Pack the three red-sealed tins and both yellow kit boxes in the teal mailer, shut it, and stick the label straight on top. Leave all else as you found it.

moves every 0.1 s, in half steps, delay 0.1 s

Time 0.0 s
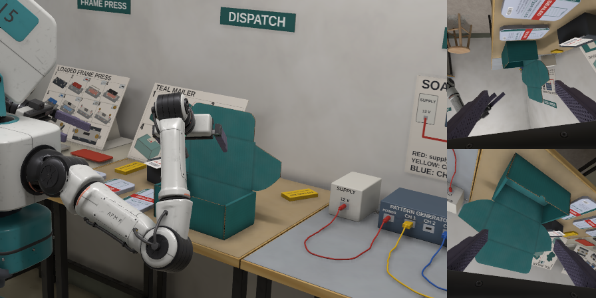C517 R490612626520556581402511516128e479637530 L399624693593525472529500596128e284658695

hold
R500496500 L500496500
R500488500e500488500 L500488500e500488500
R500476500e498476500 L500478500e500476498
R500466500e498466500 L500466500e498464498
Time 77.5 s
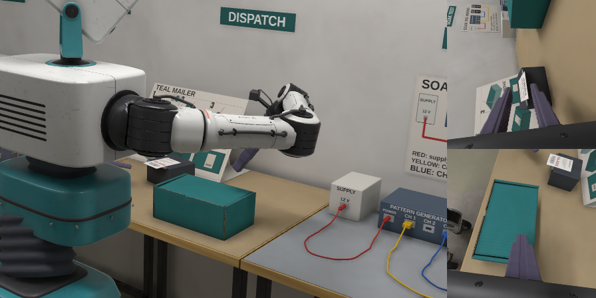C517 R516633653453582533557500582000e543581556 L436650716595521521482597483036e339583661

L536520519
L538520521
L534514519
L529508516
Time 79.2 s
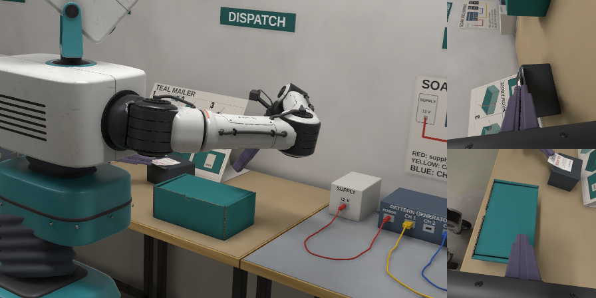C517 R516633653452582533557500582000e543581556 L450652724596521521482597484000e352586665

L505450490500498500500
L512448477
L524456452500496500500
L536466429500494500500
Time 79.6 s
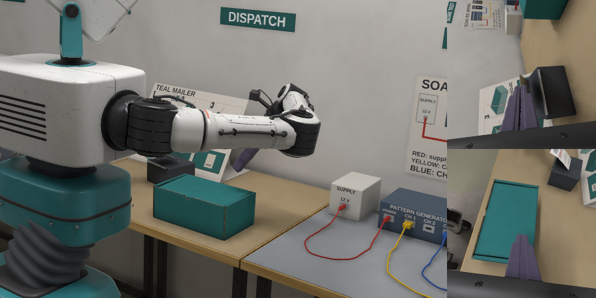C517 R516633653452582533557500582000e543581556 L452641720595521523483597484000e344580663

L543474418500494500500
L543482418500494500500
L538488427500494500500
L533492435
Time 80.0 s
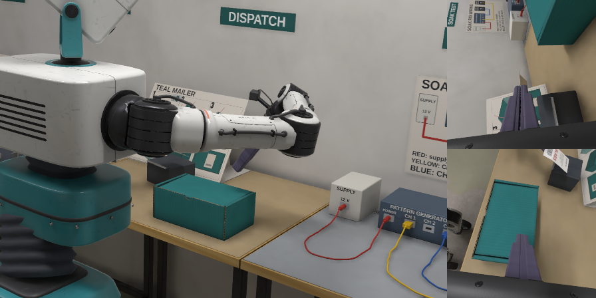C517 R516633652452582533557500582000e543581556 L460636704594521527483597482000e338583660

L531494439500498498500e504514500
L536496431500496498500e521496512
L542498422502494500500e534492519
L543502418502492500500e544498522
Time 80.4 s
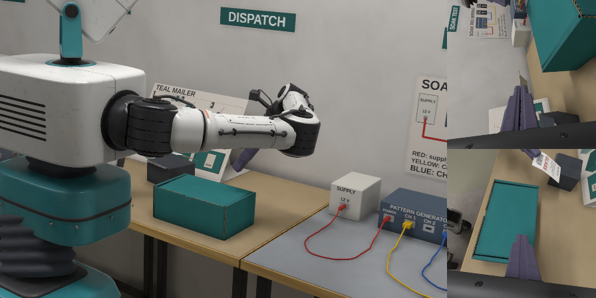C517 R516633653453582533557500582000e543581556 L469635687593521531485597481000e341586661

L543504416500492500500e554504524
L543504414500494502500
L543504414500494502500
L543502414500492500500
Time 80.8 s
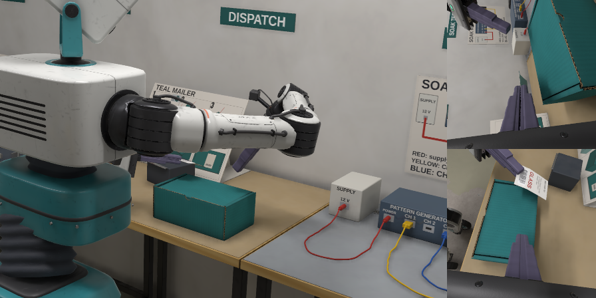C517 R516633653453582533557500582000e543581556 L478635668591521536485597481000e355589665

L543500416500492500500e589534509
L536498431500494500500e579528504
L526498450e556522497
L514498473500498500500
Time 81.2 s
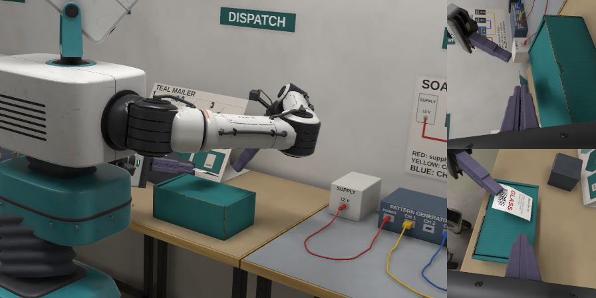C517 R516633652453582533557500582000e543581556 L487635651589521540486597480000e371596666

hold
hold
hold
hold
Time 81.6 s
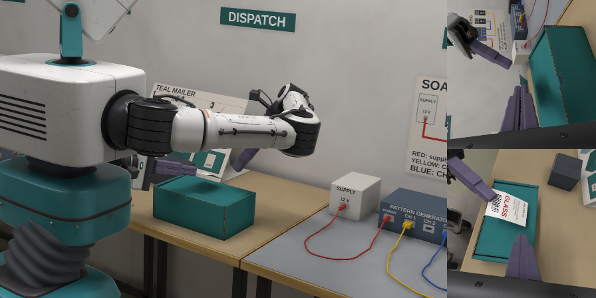C517 R516633653453582533557500582000e543581556 L488635649589521541486597480000e372596666

L500520500
R496502502 L500538500
R479510514 L500538500
R456520526 L500532500
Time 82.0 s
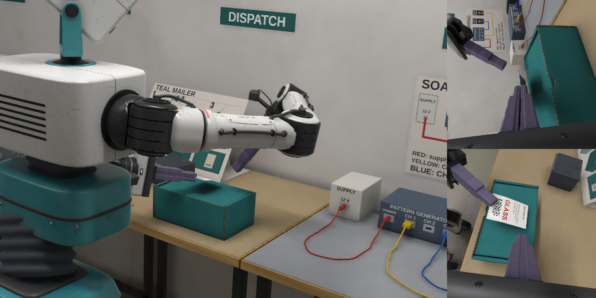C517 R514634654452582533557500582000e542582557 L488641649589521541486597480000e373600665

R435530539 L500530500
R426534546e472510544 L500526500e506510496
R437534539 L500516500e504502500
R458530526
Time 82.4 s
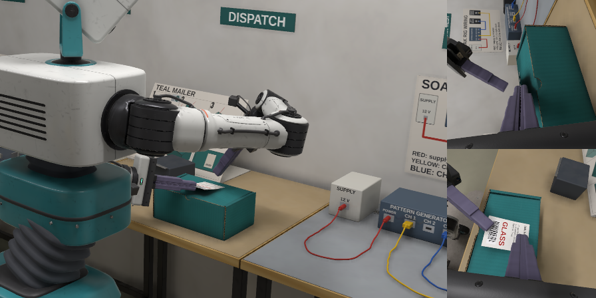C517 R500641663452582532556500583000e536584566 L488646649589521541486597480000e373602664

R479532512 L500500498
R492532505
R498534502
R500530502 L500500500500500500512
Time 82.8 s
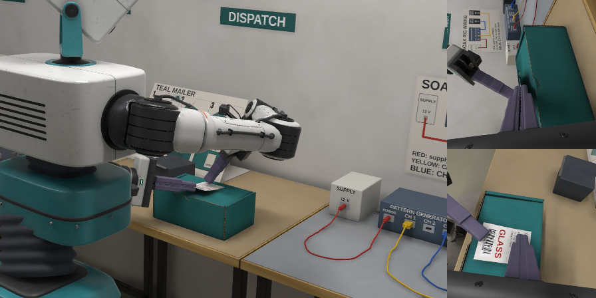C517 R497648664452582532557500582000e534588568 L488647649589521541486597480000e373602664

R500518500
L500500500
hold
hold
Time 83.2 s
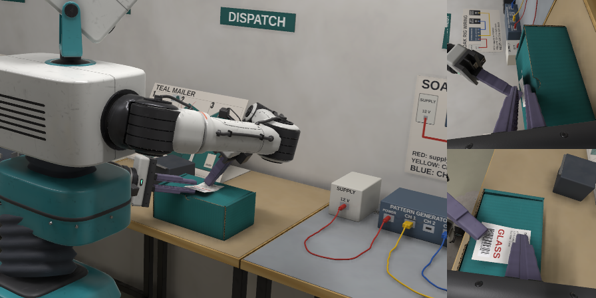C517 R497649665452581533557500582000e534589568 L488646649589521541486597480012e373602664

hold
L487498493
L475498488
L473498486
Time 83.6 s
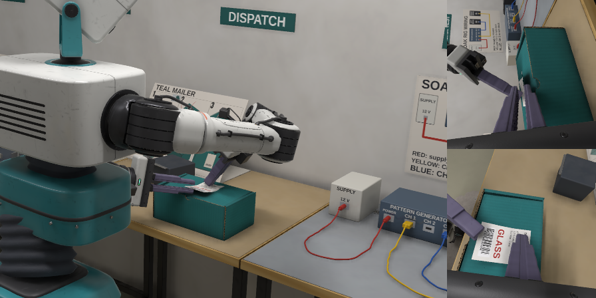C517 R497649665452581533557500582000e534589568 L486646648589521541486597480012e372602664

L475496488
L485498491
hold
hold
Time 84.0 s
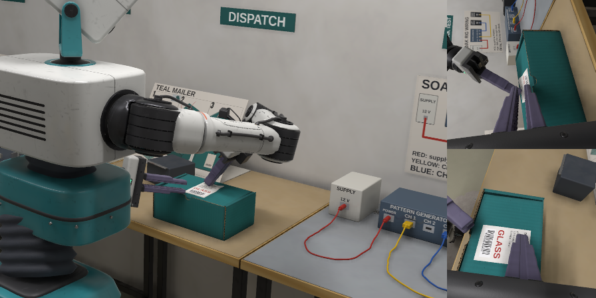C517 R497649665452581533557500582000e534589568 L481645645589521541486597480012e369603663

hold
hold
hold
L502502504
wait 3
R495492492 L481494514500500500540
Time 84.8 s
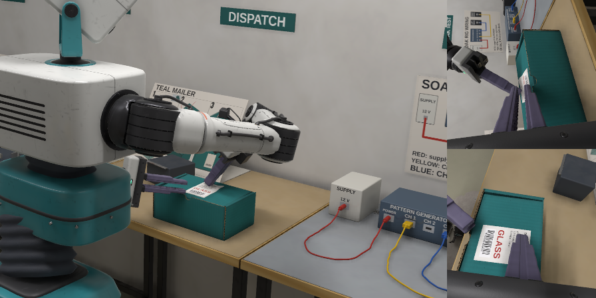C517 R497649665452581533557500582000e534589568 L482645646589521541486597480012e369603663

R488472481498500498520 L460488527500500500540e452472506
R475470466 L443480537500500500540e430458504
R468492452 L431474542500500500540e409452495
R477512466 L428470546500500500527e402450484
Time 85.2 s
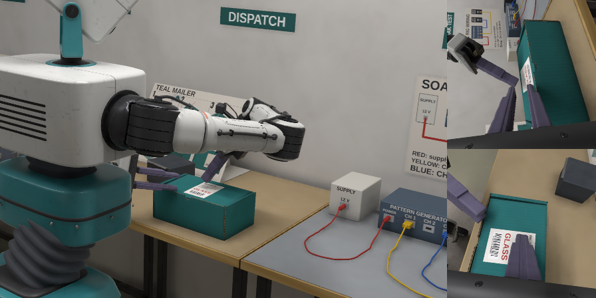C517 R494645660453582533557500582008e537587564 L474643651589521541486597480033e359598664

R489522485502498500500 L430464546e400448474
R496526494 L439450541e405446468
R498526494502500500500 L450442532e415450463
R500516498 L464450523e437464465
